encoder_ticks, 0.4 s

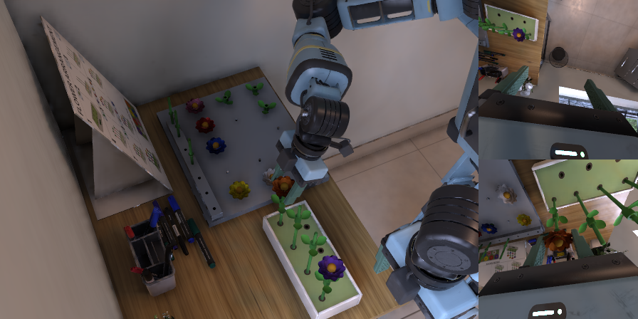R joints 73 39 -75 110 52 -88 68, 478 -165 206, 34 -1 -94, 1 100 0, 50. L joints 119 35 -90 83 -75 103 -130, 501 208 466, 0 0 -100, 0 100 0, 110. Torso joints 508. Base. Camera 812 362 1178, -24 -53 -81, -91 41 -1
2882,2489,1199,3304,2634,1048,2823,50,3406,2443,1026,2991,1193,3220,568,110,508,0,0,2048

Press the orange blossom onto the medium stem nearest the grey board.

2861,2487,1190,3288,2611,1072,2819,38,3406,2440,1026,2985,1192,3221,566,110,508,0,0,2048
